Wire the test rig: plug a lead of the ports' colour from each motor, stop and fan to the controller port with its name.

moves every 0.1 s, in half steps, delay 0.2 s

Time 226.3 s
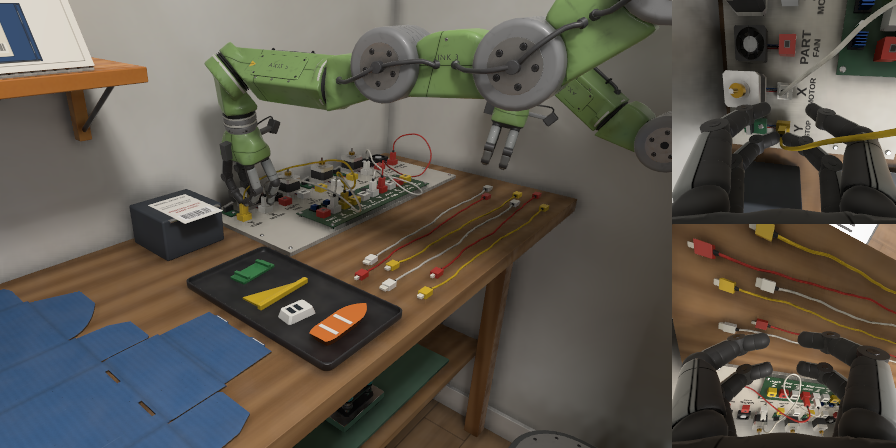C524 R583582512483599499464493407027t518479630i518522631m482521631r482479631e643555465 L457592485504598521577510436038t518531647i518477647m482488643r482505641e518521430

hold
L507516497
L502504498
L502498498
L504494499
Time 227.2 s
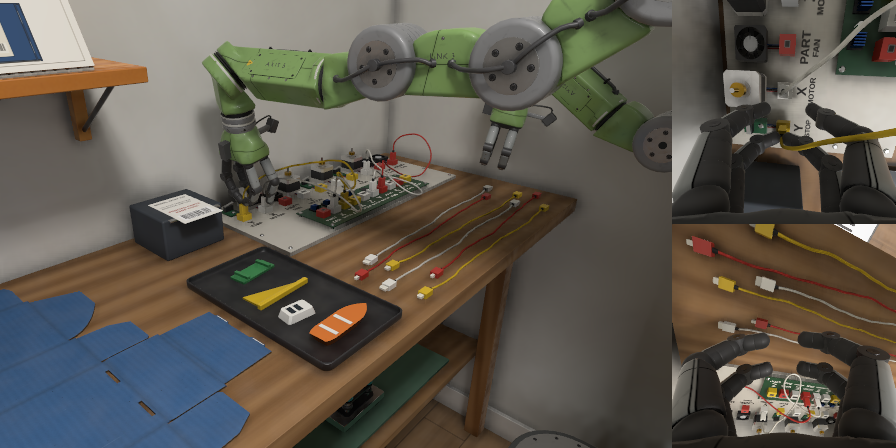C524 R582583513483599499464493407027t518479630i518522631m482521631r482479631e643555465 L457591485506598520577509436038t518531647i518477647m482489643r482506641e517520430

L504496499t500505496i500488496m500499496r500504497
L504494499t500514500i500478500m500457501r500550503
L507486497t500514501i500478501m500449500r500560501
L507474495m500464501r500539502
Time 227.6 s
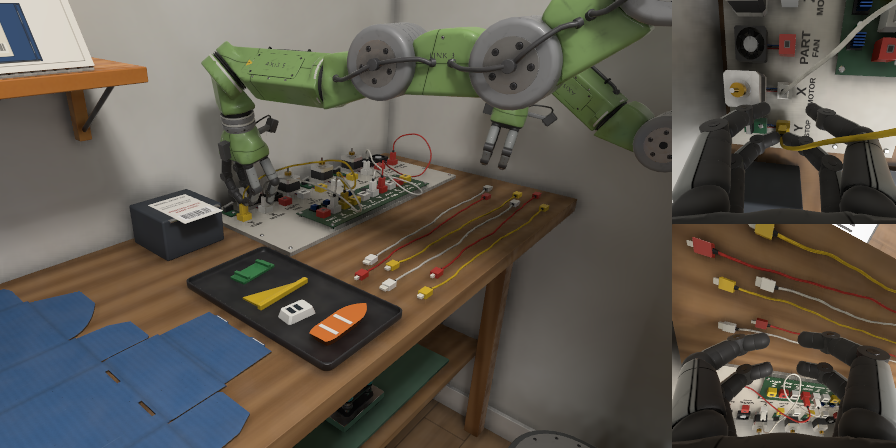C524 R583582513483599499464493407027t518479630i518522631m482521631r482479631e643555465 L457591485506598520577508436047t518534645i518472645m482487642r482508640e517520430

L504458486495500503500m500493500r500507500
L499440478493498507500m500507502r500492502
L495424467489500508500r500492502
L492416460486500510500
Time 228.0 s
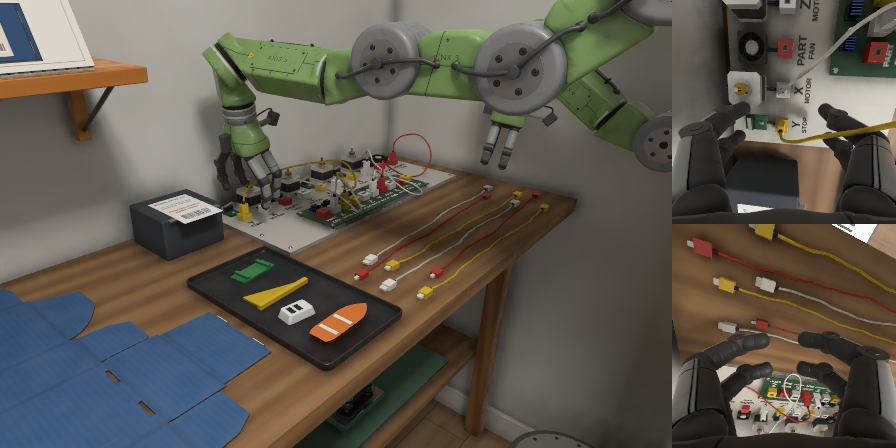C524 R583582513483599499464493407027t518479630i518522631m482521631r482479631e643555465 L457585483504598519577509436077t518546647i518454647m482447645r482553645e520519428

L492412458486500512500e507474495
L494416461486500510500e505478495
L495424469489500508500e500478500
L499436478e498480502
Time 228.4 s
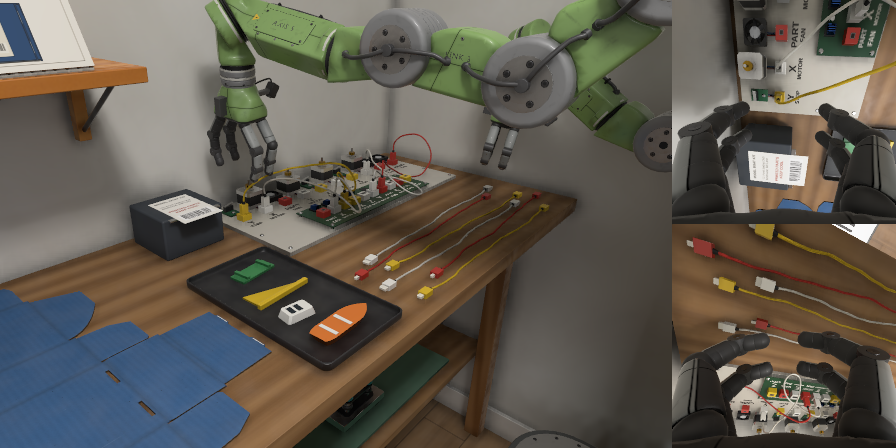C524 R583582513483599499464493407027t518479630i518522631m482521631r482479631e643555465 L455568475496599510576510436077t518546647i518453647m482453647r482547647e522514426

L502464488496500501500
L501486494
L502498498
hold
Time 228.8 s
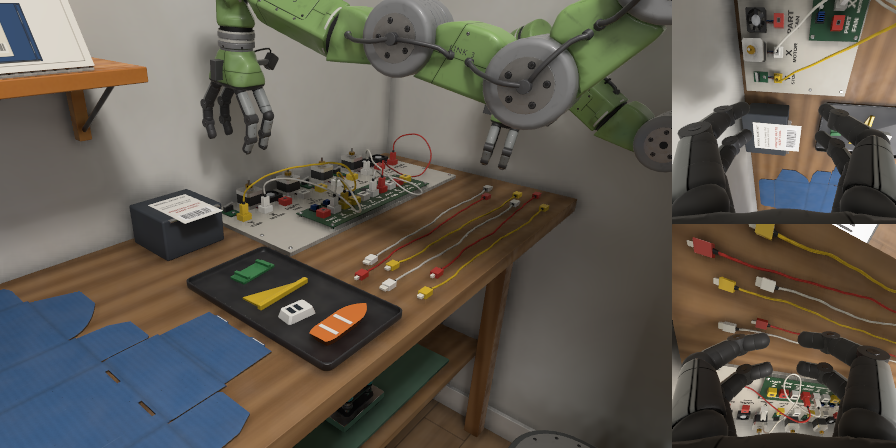C524 R583582513483599499464493407027t518479630i518522631m482521631r482479631e643555465 L454557471493600506576509435077t518546647i518453647m482453647r482547647e522512426

hold
hold
L519498485502500502500t500498500i500505496m500505497r500495497
L539496468505500507500t500493493i500511489m500511490r500489490
L561496447509500509500t500491491i500513485m500513486r500487486
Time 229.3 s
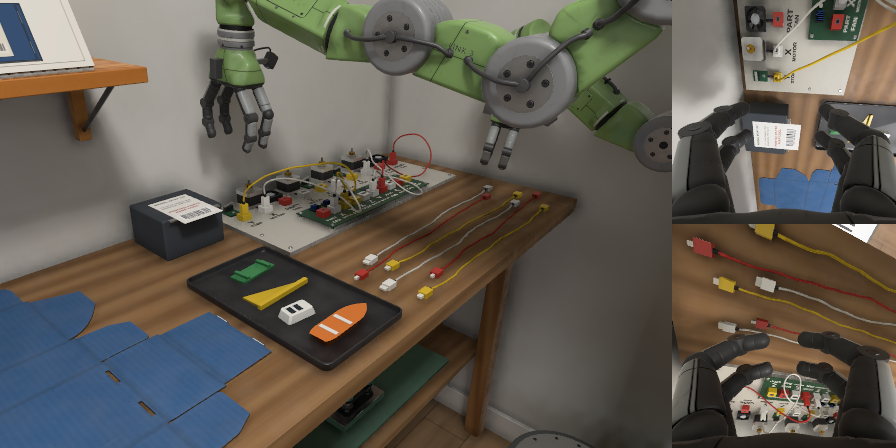C524 R583582513483599499464493407027t518479630i518522631m482521631r482479631e643555465 L454557471493600506576509435077t518546647i518454647m482453647r482547647e523512425

L577492433509500509500t500491489i500511489m500512488r500488488
L586494426508500511500t500489490i500511494m500510493r500490493
L586496428508500511500i500510498m500510497r500490497e589556437
L589506431505498509500t500495496i500506499m500506499r500494499
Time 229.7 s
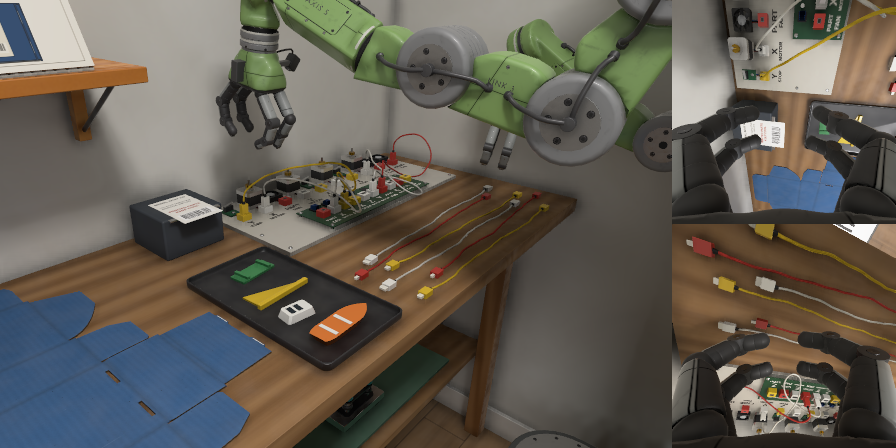C524 R583582512483599499464493407027t518479630i518522631m482521631r482479631e643555465 L467556460486598512575518436050t518535636i518469632m482469632r482531632e540524413

L589520437499498506500t500497499i500506500m500506500r500495500
L582544452488496502500t500494499m500504500r500496500
L576568467476494498500t500497500i500501500m500501500r500499500
L570582480468492497500t500493497i500507496m500507496r500492496
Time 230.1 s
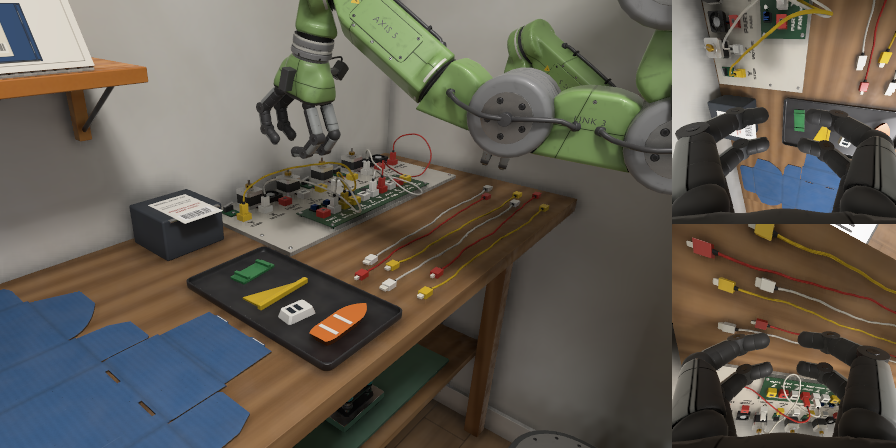C524 R583582512483599499464493407027t518479630i518522631m482521631r482479631e643555465 L483557447479597515574526438034t518528631i518477631m482477631r482523631e555533403

L569586486464492497500t500499500i500501500m500501500r500499500
L567588486466492497500t500499499i500503499m500503499r500498499
L565588486470492495500t500493498i500510496m500510496r500490496
L556588488478494497500t500498501i500498501m500498501r500502501
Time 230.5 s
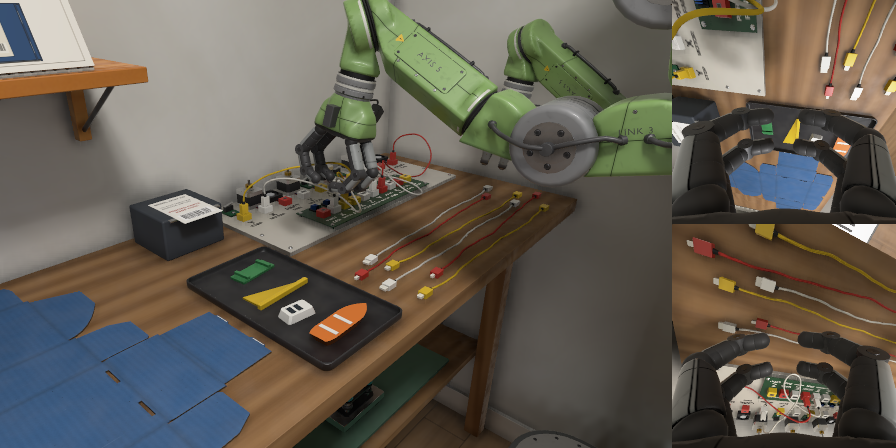C524 R583583513483599499464493407027t518479630i518522631m482521631r482479631e643555465 L499575441479597491577511438024t518522630i518482630m482482630r482518629e568541399

L546584491484496498500
L528562492
L510532498
L502512498
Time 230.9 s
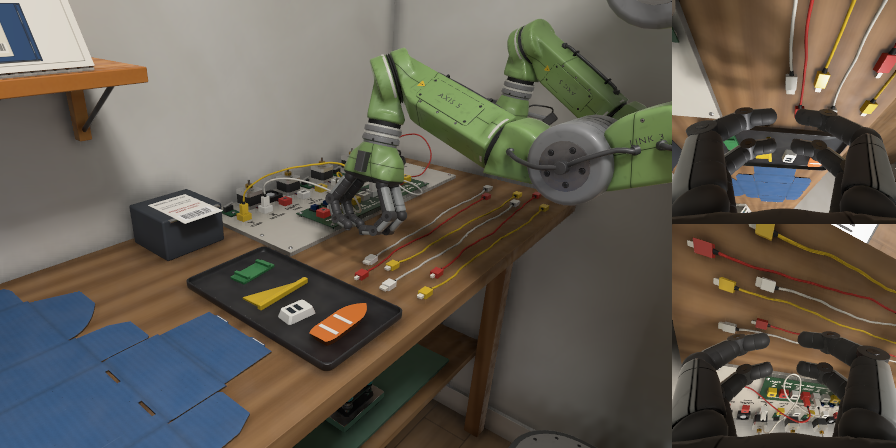C524 R583582513483599499464493407027t518479630i518522631m482521631r482479631e643555465 L510593439481595475580500440021t518519630i518482630m482482630r482519630e573546397

L500502498500500500500
hold
hold
hold
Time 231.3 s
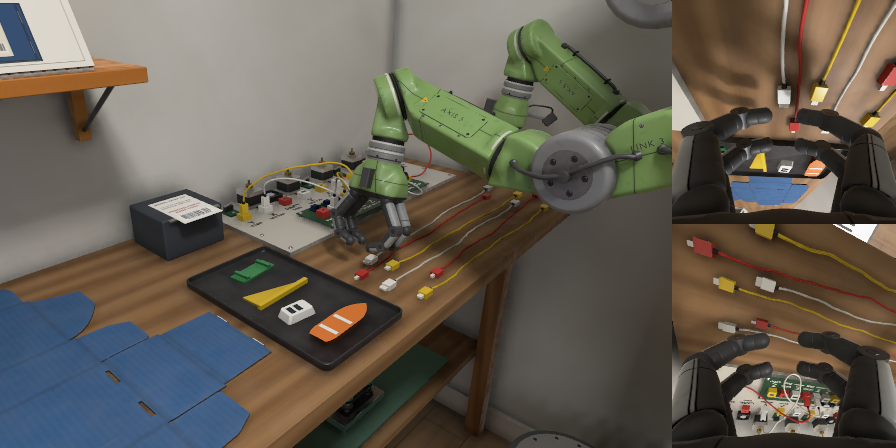C524 R583582513483599499464493407027t518479630i518522631m482521631r482479631e643555465 L510596438481595475580500440023t518520631i518480631m482480631r482520630e573546397

hold
L500500500
hold
L500500500
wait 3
L498514500e500496500
L496530501
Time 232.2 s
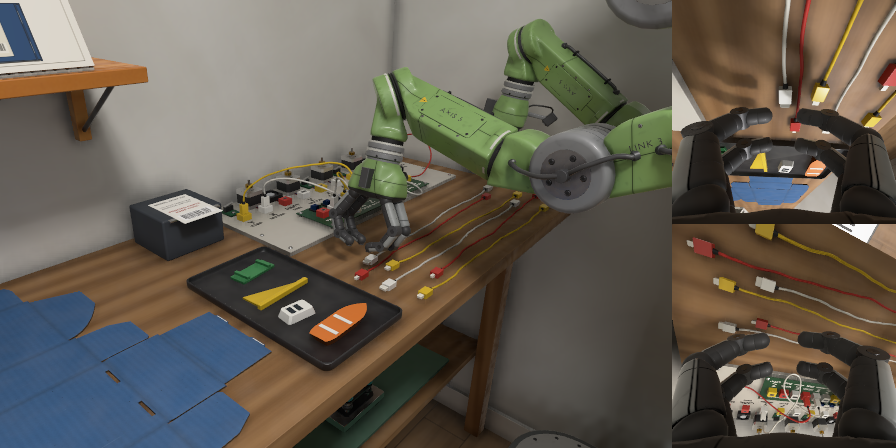C524 R583582513483599499464493407027t518479630i518522631m482521631r482479631e643555465 L510596439481595475580500440023t518520631i518480631m482480631r482520630e573546397

L498530502
L500522502
L498512502
L495506503
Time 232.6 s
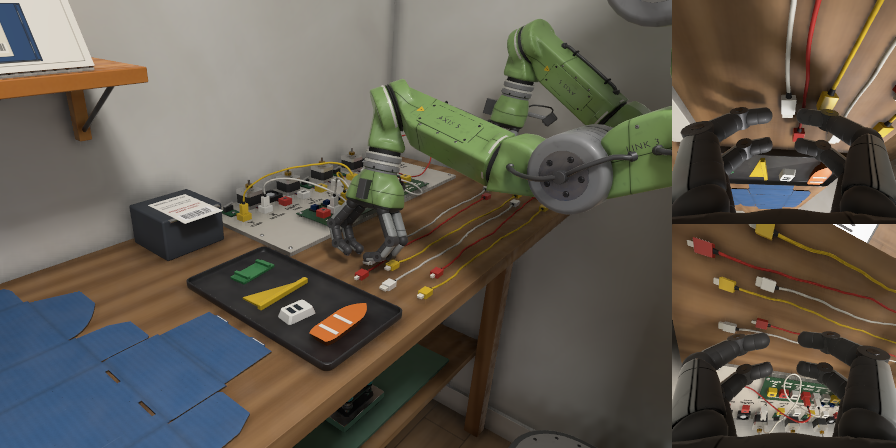C524 R583583513483599499464493407027t518479630i518522631m482521631r482479631e643555465 L509602439482595475580500440023t518520631i518480631m482480631r482520630e572547398

L493502505
L493504505
L495506503
L500508500
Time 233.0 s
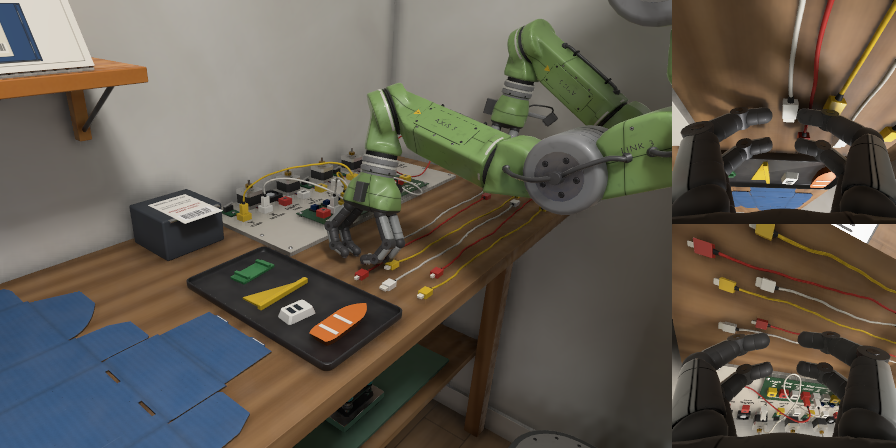C524 R583582513483599499464493407027t518479630i518522631m482521631r482479631e643555465 L508602440482595475580500440024t518520631i518480631m482480631r482520630e571548399

L503508496
hold
Lt500502501
hold
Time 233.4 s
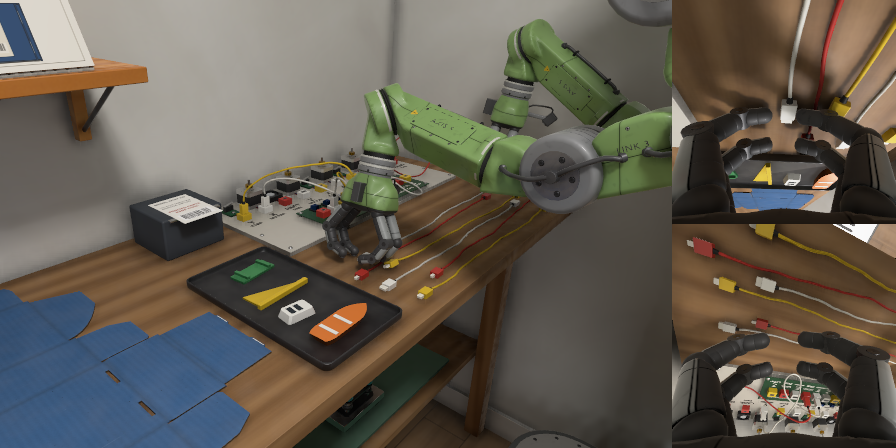C524 R583583513483599499464493407027t518479630i518522631m482521631r482479631e643555465 L507603441482595475580499440023t518519630i518480631m482480631r482520630e570548399

hold
Lt500496501i500504500m500504500r500496500
L503504496i500505500m500505500r500495500
Lt500496501i500505500m500505500r500495500
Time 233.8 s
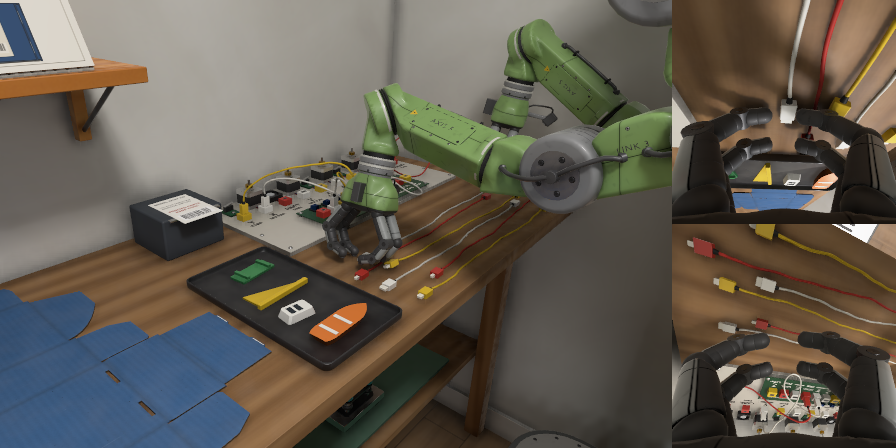C524 R583583513483599499464493407027t518479630i518522631m482521631r482479631e643555465 L507603441482595475580499440021t518518630i518481631m482481631r482520630e570548399

Lt500497500i500505500m500505500r500495500
Li500505500m500505500r500495500
Lt500502500i500499500m500505500r500495500
Lt500503500i500499500m500505500r500495500
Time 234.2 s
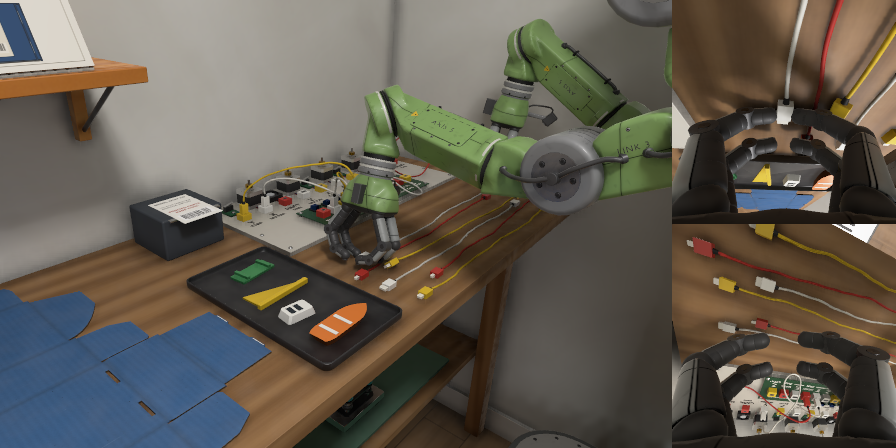C524 R583582513483599499464493407027t518479630i518522631m482521631r482479631e643555465 L507603441482595475580500440013t518514631i518485631m482486631r482514631e571548399

Rt500502507i500494504m500492503r500508503 Lm500505500r500495500
Ri500495504 Lm500505500r500495500
Rt500501505i500497504m500492503r500508503 Lt500499500i500501500m500501500r500499500
Rt500500503i500502505m500493503r500509503 Lt500496499i500505498m500503498r500497498
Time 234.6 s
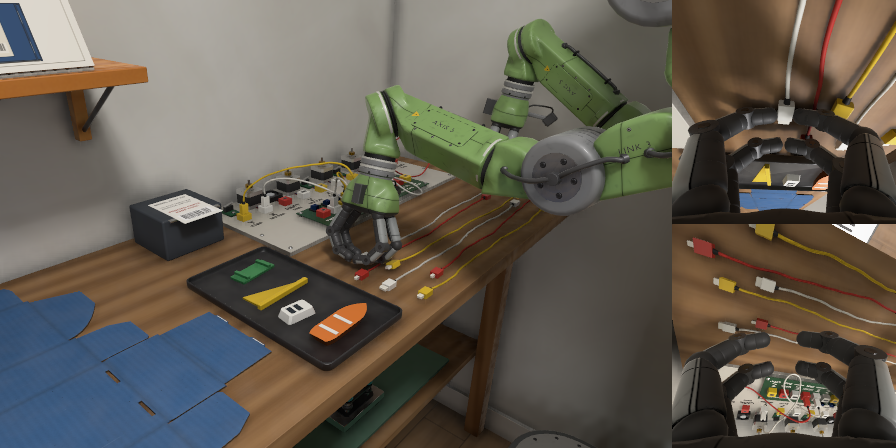C524 R583582513483599499464493407022t518480636i518518634m482516633r482484633e643555465 L508603441482595475580500440015t518516630i518485631m482493631r482507631e571548399

Rt500499502i500504505m500496504 Lt500495499i500506498m500505497r500495497
Ri500505504m500499504r500504503
Rt500499501i500506504m500503504r500499504 Lt500496499i500506498
Ri500506504m500504504r500497504
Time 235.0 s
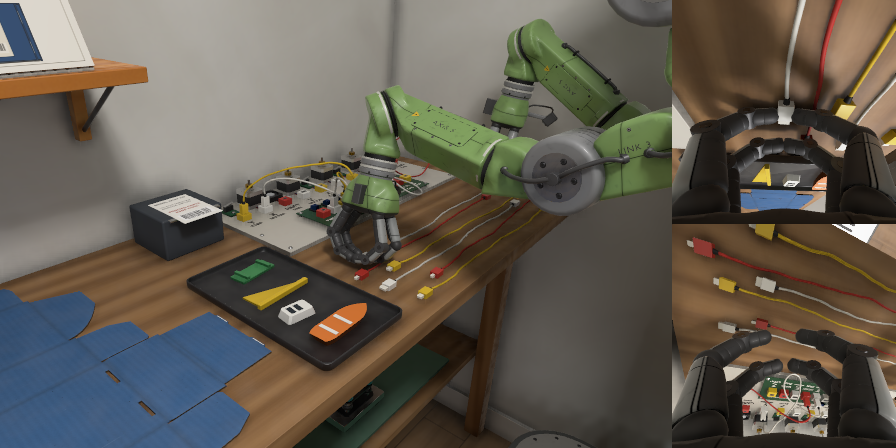C524 R583582513483599499464493407026t518479639i518522639m482511638r482492637e643555465 L508603440482595475580500440011t518514630i518487630m482494630r482506630e571548399

Rt500499501i500505504m500505505r500496505
Rt500498502i500506504m500505505r500496505 Lt500496498
Rt500494504i500505503m500505504r500495504
Rt500491506i500504502m500504503r500495504
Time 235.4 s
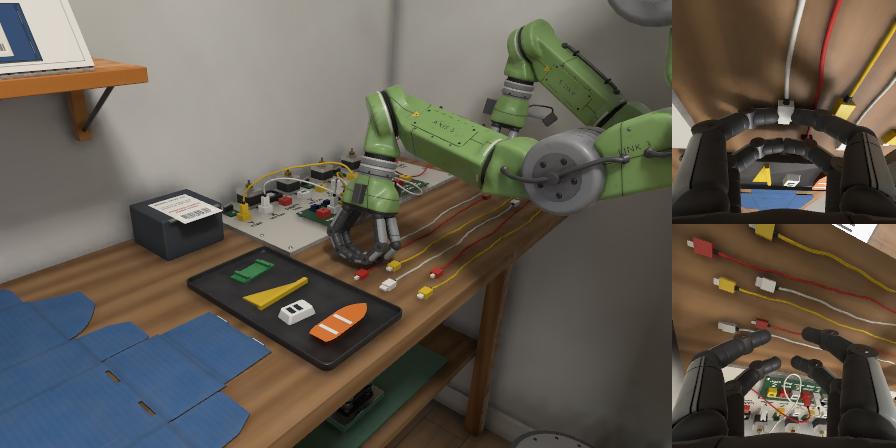C524 R583582513483599499464493407033t518479640i518528644m482516643r482488642e643555465 L508603441482595475580500440011t518514631i518487631m482494630r482506630e571548399

hold
R496496497498500502500 L502496498
R489488492495500503500 L502486498
R478478486493500507500e495472503 L502464502504500499500e500498500
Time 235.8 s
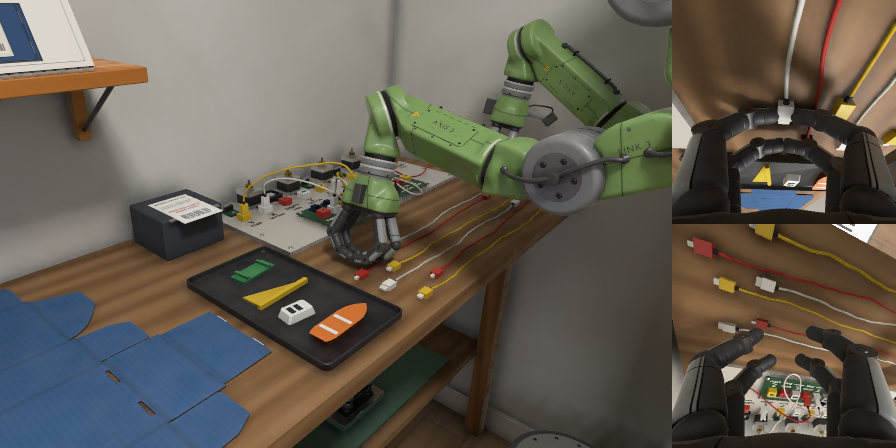C524 R582582512483598498464492407047t518469647i518533647m482521647r482482647e642555465 L508603440482595475580500440011t518514630i518487631m482494630r482506630e571548399

R467466481488498510500 L505434507512502498500
R459460478486498514500e493480507 L508412511521502495500i500506497m500505497r500495497e501486494
R457458475483500516500e491496509 L514404516528504492500e499490494
R457458475484500514500 L520410529536506491500t500495498i500508496m500506497r500494497e499494494
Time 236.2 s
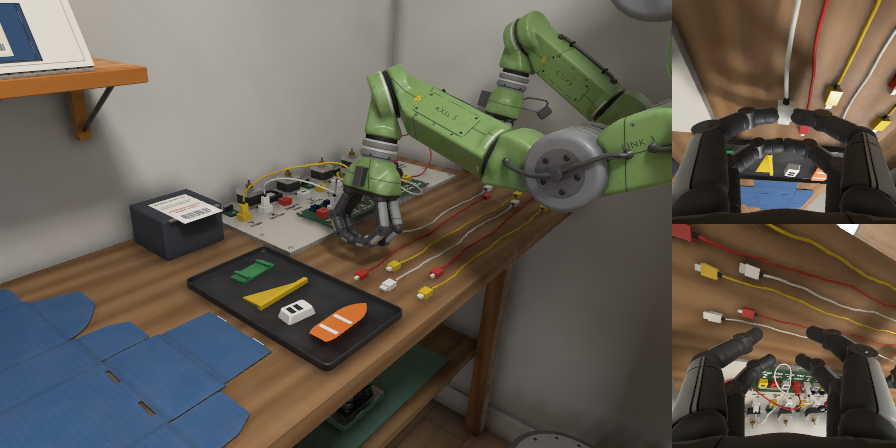C524 R575576509476597491466483408047t518469647i518533647m482521647r482482647e641550467 L509591442483597483579504439011t518514630i518487631m482494630r482506630e571546398

R455458477482498513500e488488510 L531428547544508489500t500494497i500509495m500507496r500493496e506496489
R455458477484498514500 L541452561550510487500i500510495m500508496r500492496e510508485
R457460477484500514500 L546476570553510486500t500493496i500511494m500509495r500491495e515522482
R457462475484500514500e491490509 L550494572553510486500i500512493m500510494r500490494e519532481
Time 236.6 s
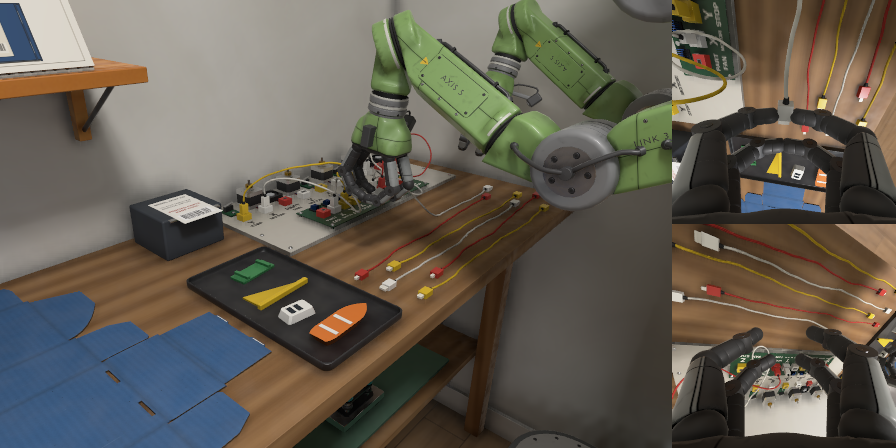C524 R566568504467592479468469410047t518469647i518533647m482521647r482482647e637546471 L515576452490598514577517438010t518513630i518487631m482494630r482506630e573546395

R459470476484500514500e486488510 L553504579555510486500e512520488
R465482478488498510500 L554512581555510486500t500493496
R474500482493500507500 L554518583556510488500
R482514483495500505500 L556526583554510488500
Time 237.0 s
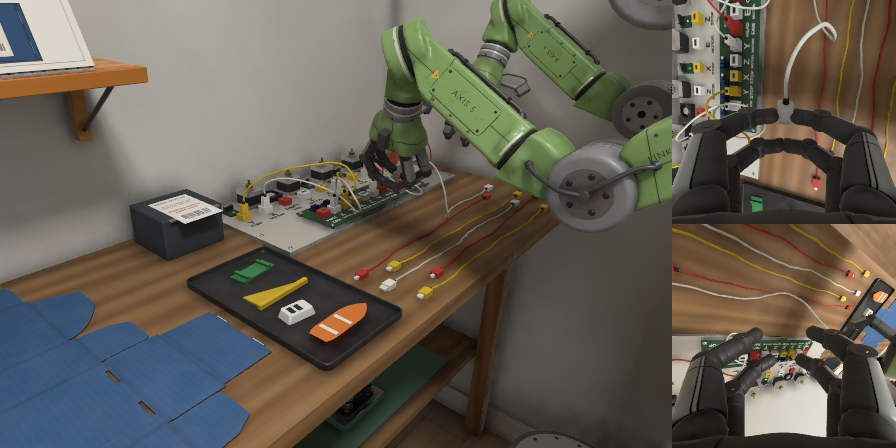C524 R557561499459586470472457414047t518469647i518533647m482521647r482482647e633544473 L526576470501587549575532442010t518513630i518487630m482494630r482506630e577552391

R490520486 L556530583552510488500
R496520489 L551530577548508489500
R497516491 L539522561540506492500
R497512493 L525516538527504494500
